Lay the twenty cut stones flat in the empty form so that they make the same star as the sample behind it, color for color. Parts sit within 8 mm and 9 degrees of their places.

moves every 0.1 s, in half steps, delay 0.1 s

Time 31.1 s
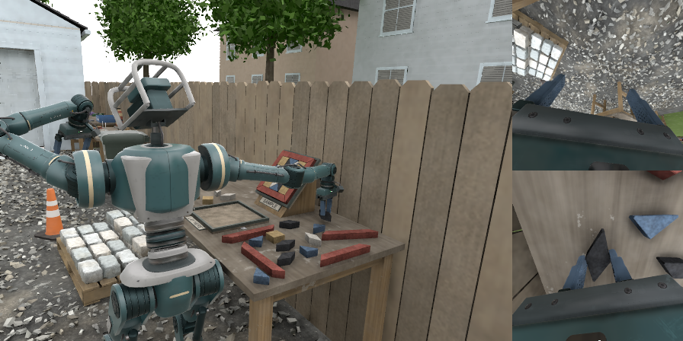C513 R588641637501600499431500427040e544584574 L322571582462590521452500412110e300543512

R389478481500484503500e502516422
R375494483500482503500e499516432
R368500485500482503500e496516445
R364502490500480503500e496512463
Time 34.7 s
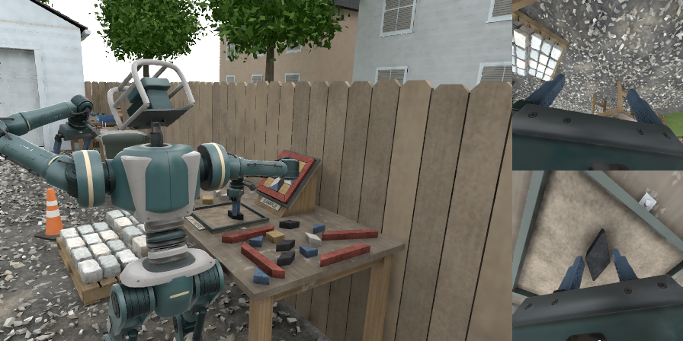C513 R484647641499600500480500402050e540581591 L322572581462590521452500412110e300544512

R507462504501460498500 L498554490495498491460e491516485
R510478503500448500500 L496564489493498489460e487528487
R512488504500444500500 L495566488495496488460
R512494504500444500500 L496566489495496488468
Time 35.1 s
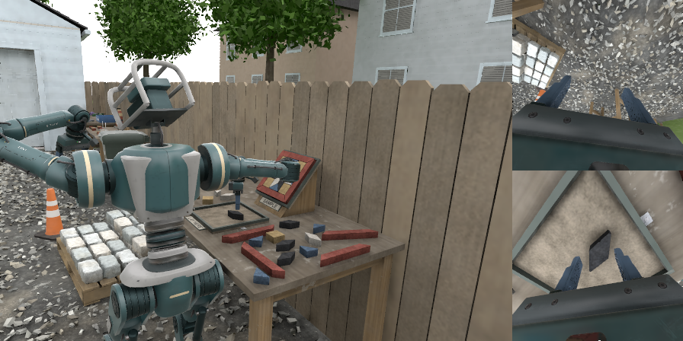C513 R486640641499600500510501400058e541582589 L321584579469594516454500411086e299546509

R512496504500444500500 L497564487495498488500
R512496504500444500500 L496564489495498488500
R512494504500444500500e504504493 L496564489496496489500
R513494503500444500500e502508491 L496566489495496491500e493526486
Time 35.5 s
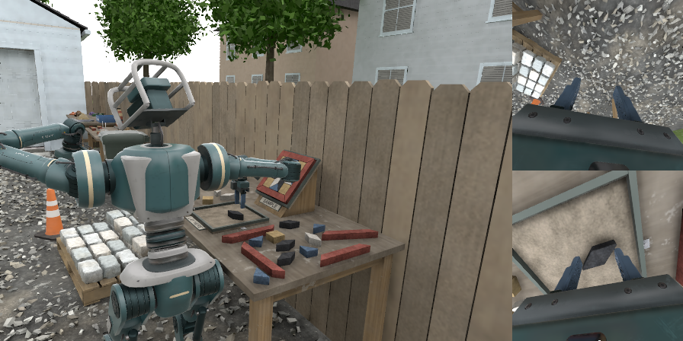C513 R488639642499600501549501413058e541582588 L321598577477597512456501410058e296554506

R512494504500444500500e502506491 L496564489493498489500e493526486
R512496504502444501500e501500493 L496564489495498488500e494522485
R512496504500444500500e502500494 L495566488495498488500e494526485
R513496503500442500500e502498494 L497564487496498489500
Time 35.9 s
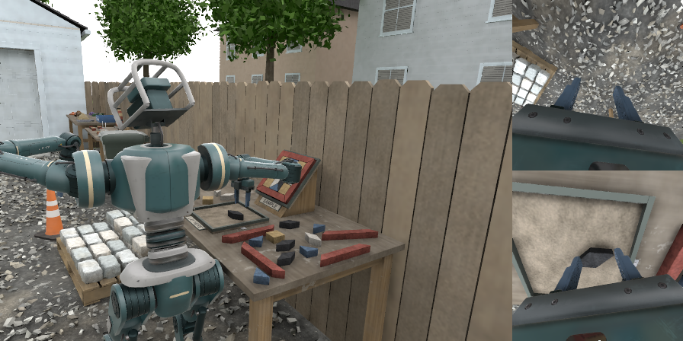C513 R491637643499600501583501445058e542583586 L320614574486599507458500409058e294561503

R512496504500442500500e502502494 L496564489496496489500
R510496503500444500500 L496564489496496489500
R510494503501444498500 L496564489495498488500
R513494503500448500500 L496560489496498489500
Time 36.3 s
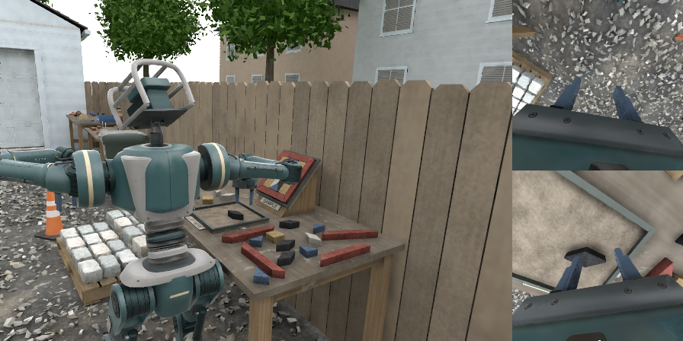C513 R493636644499600501598501478058e542583585 L319626572493600504459501409058e294565501

R510496503500454500500 L498552490496498492500
R507498504500464500500 L499540492498498493500
R506498502500476500500 L498528496497498495500
R502498501502486501500e498508499 L498516496
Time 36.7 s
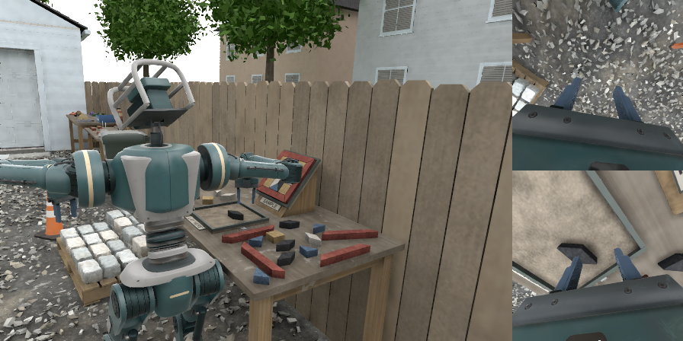C513 R496636645499600500599501511058e542582585 L319637570500600501461501408058e293570500

hold
R500500500 L500500500
L499498502501500498500
hold
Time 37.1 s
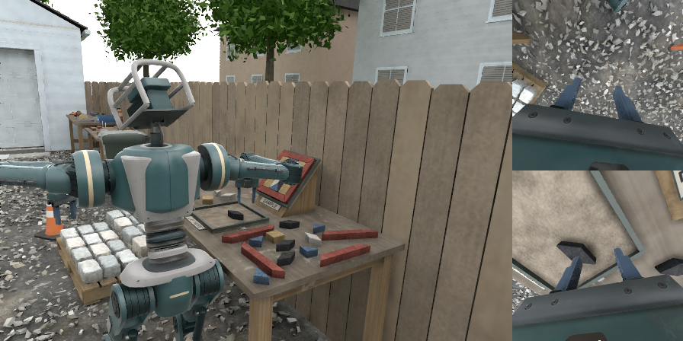C513 R496636645499600501599501513058e542583584 L319637570501600501461501408058e293570499

L500500500
B501500498
B502501493
B504503485
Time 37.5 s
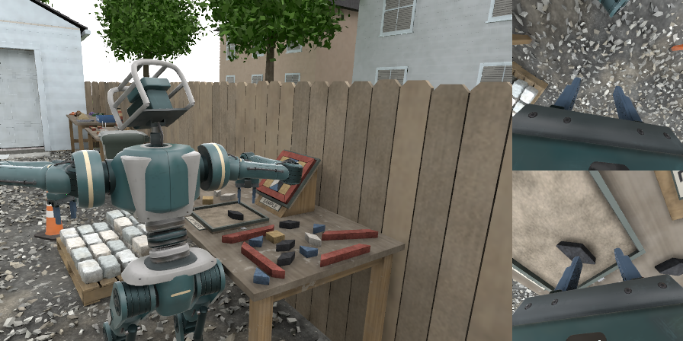C513 R496636644499600501599501512058e543583583 L319637571501600501460501408058e293571501

B506504477
B509505468
B511506461
B513508454
